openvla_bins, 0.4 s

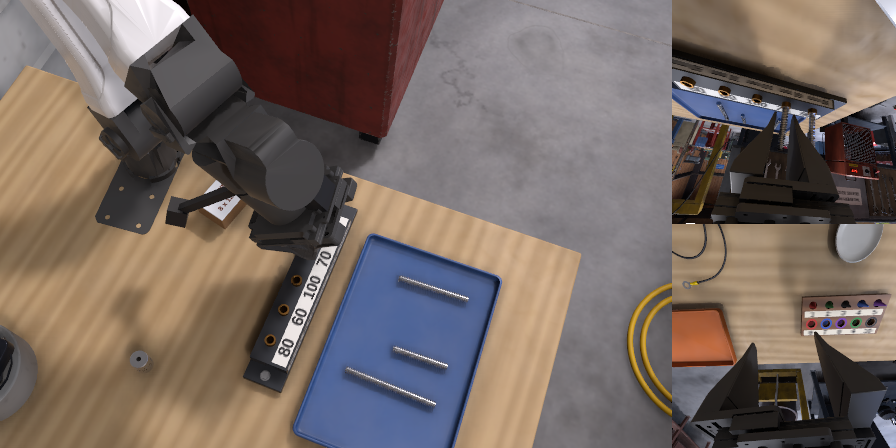R -69 471 448, -5 40 91, 21 -89 41, 75. L -30 23 737, 56 49 67, 26 -87 42, 20. Camera 723, 0 -43 -90

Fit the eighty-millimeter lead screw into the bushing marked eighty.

128 128 128 128 128 128 255 131 126 123 129 127 127 67
